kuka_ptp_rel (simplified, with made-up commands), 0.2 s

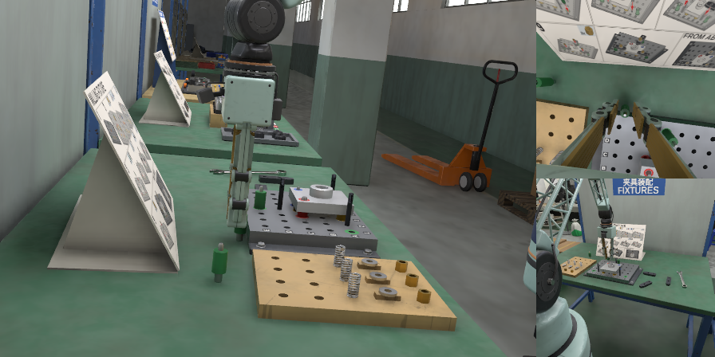R joints -15 52 90 0 38 15, 863 220 45, -1 0 -100, 0 -100 0, 36. Torso joints 161. Camera 944 1317 351, -12 -97 -22, -99 10 10

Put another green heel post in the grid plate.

PTP_REL {A1 0.00, A2 0.13, A3 0.06, A4 0.00, A5 -0.19, A6 0.00}
